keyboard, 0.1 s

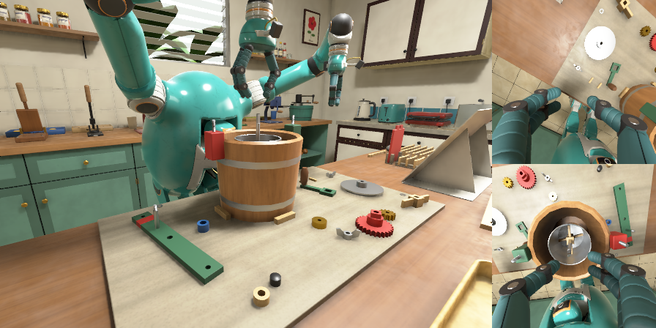R 25 -16 576, -2 100 1, -86 -2 -50, 41, tips 0 -30 145, 12 28 147, -12 28 146. L 306 11 837, 0 100 -1, -43 0 -90, 38, tips 0 28 146, 12 -27 147, -12 -27 147. Base. Camera 296, 0 28 96, 100 0 0

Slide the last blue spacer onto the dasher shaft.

R> a16 f4 s17 i1 e5
